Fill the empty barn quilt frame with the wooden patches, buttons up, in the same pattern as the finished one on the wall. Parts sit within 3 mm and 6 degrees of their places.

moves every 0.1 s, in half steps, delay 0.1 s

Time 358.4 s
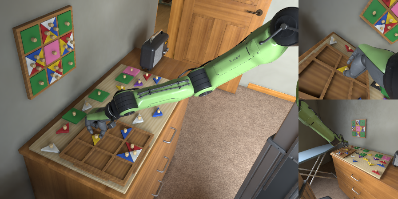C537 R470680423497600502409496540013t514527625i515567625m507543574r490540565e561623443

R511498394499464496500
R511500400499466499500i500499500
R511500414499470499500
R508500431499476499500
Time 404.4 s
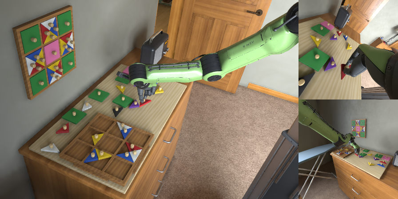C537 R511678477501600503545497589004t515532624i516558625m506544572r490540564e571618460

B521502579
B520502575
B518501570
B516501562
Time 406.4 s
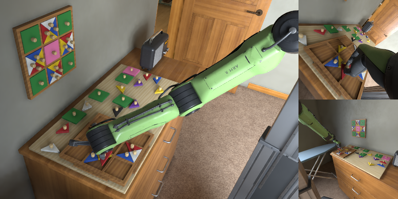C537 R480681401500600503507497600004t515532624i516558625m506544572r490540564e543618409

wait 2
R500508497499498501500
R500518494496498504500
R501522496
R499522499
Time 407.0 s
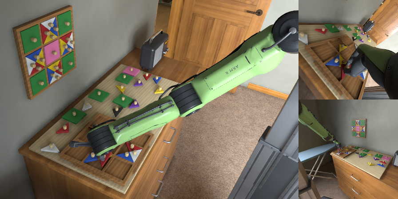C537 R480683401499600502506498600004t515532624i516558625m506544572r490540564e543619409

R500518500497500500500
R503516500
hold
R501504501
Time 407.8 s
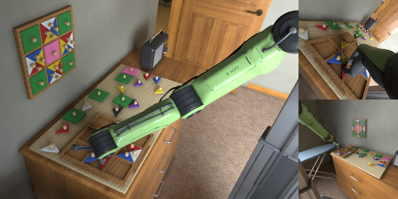C537 R480687401498600500506500600004t515532624i516558625m506544572r490540564e544619408

hold
hold
Rt500501500i500499500
R500498500t499500500i499500500
Rt500498500i500501500
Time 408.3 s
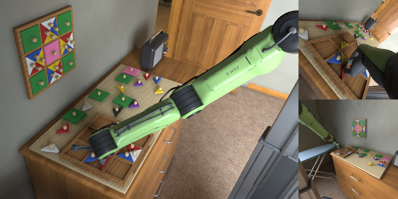C537 R481687401498600500506500600004t515532625i516558626m506544572r490540564e544619408

R500496500t500497500i500503500
R500488500501500501500t500496500i499504500
R499480501503498500500t500496500i499507500m500500501r500500501
R494468506503492500500t500498500
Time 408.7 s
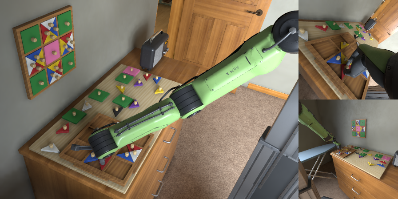C537 R481686401498600500506500600008t515529625i516561626m506544572r490540564e544619408

R486462511503486500500m500500502r500500502
R476470518501476499500
R470488524501468499500
R466498525501464499500
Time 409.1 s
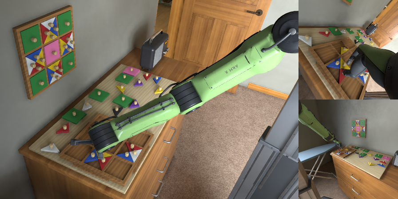C537 R477680403498600502493498600012t515527625i515566626m506544574r490540566e543618414

R466500525501466499500
R469498522501468499500
R474500520504470499500
R479500515503474500500
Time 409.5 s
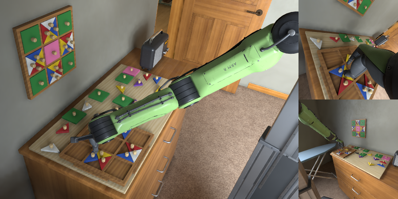C537 R471680408499600502472497596012t515527625i515566626m506544574r490540566e543617418

R482498513503478500500
R489500508503486500500
R494500506501492499500
hold
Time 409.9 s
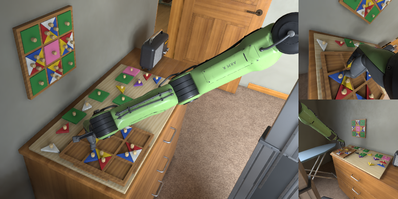C537 R467680411499600504457496590012t515527625i515566626m506544574r490540566e543616421

hold
R500500500
hold
B500500499
B495500492
B488500479
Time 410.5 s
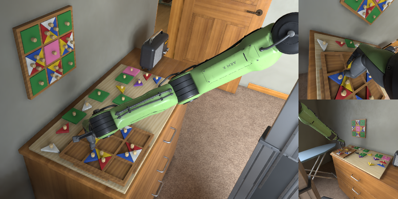C537 R467680412500600504456496590012t515527625i515566626m506544574r490540566e543616421

B478501464
R504498507 B470501450
R504498507 B462502439
R503498506 B457502431
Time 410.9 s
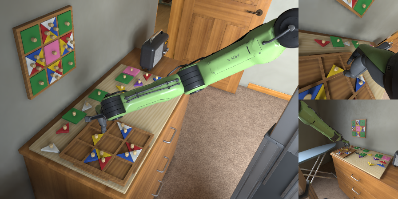C537 R476680439500600505467496594013t515527625i515566626m506544574r490540566e551616436

B454503425
B454503423
B455503424
B458503430
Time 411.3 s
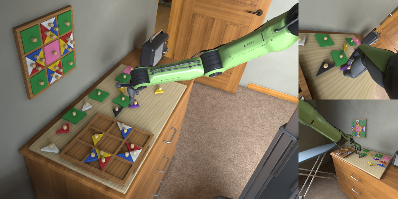C537 R504680487501600505488496599012t515527625i515566626m506544574r490540566e575616468

B462502438
B469502449
B476501462
R499500496 B486501476
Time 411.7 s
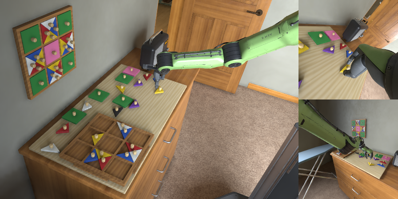C537 R532680520501600504505496600012t515527625i515566626m506544574r490540566e600616490

R496500496
R494500494
hold
hold
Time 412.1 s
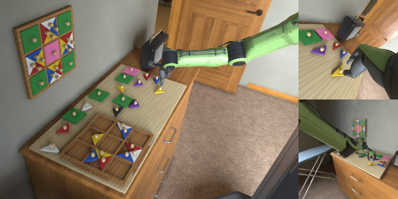C537 R536680524502600504507496600012t515527625i515566626m506544574r490540566e607616495

hold
hold
hold
hold
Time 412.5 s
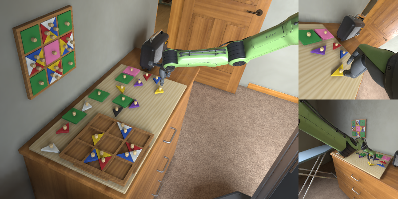C537 R536680524502600504507496600012t515527625i515566626m506544574r490540566e607616495

R500510500
R501522501499498501500
R501534501496496501500
R500540500494496503500
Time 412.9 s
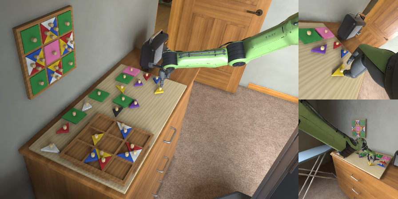C537 R536682524501600503506497600012t515527625i515566626m506544574r490540566e607616494

R500536497496496501500
R501524499
R500510500499498501500
hold
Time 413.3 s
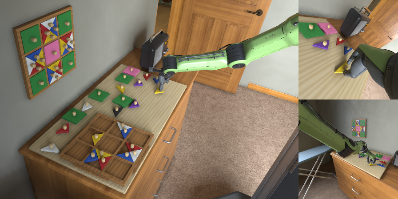C537 R536689524500600500504500600012t515527625i515566626m506544574r490540566e606617492

R500500500
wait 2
R499502499t500506500i500494500
R497502497
R497502497t500506500i501494500
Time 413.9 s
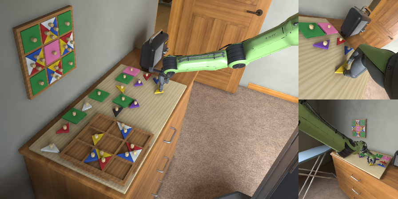C537 R536689524500600500504500600011t515528625i515565626m506544574r490540566e606617492

R499500499500500500500t500505500i501494500
Rt500505500i501494500
Rt500502499i500497499
Rm500499499r500500499
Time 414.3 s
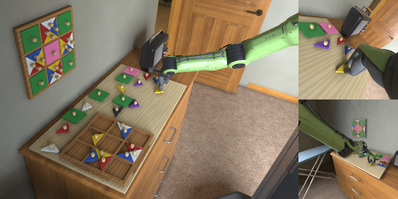C537 R536689524500600500504500600003t515534625i516559626m506544574r490540566e606617492

R499498499m500499498r500500498
R499488499
R500472497504502499500
R506450489507508499500
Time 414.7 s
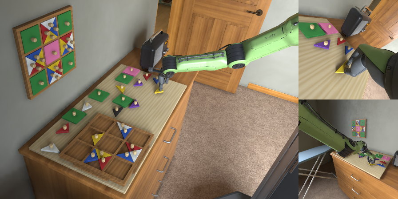C537 R536689524500600500504500600003t515533624i516559626m506543572r490540564e606617492

R511436475507516499500
R519452456503526500500
R524478442499536501500
R529496435497540500500
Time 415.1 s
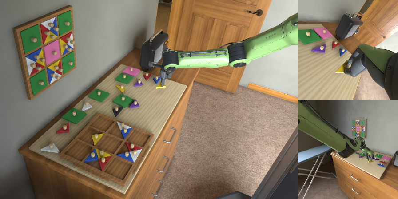C537 R539678518500600503517497598003t515533624i516559626m506543572r490540564e607618492

R529498438497538500500
R526500446500532500500
R522500456500526500500
R516500470500518500500
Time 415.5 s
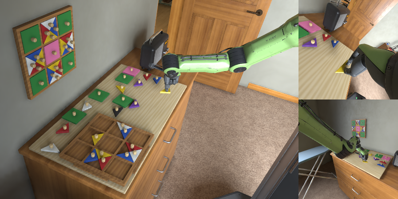C537 R544678507500600502539498592003t515533624i516559626m506543572r490540564e607620488

R509500480499512499500
R503500492
hold
R503500500500500500500
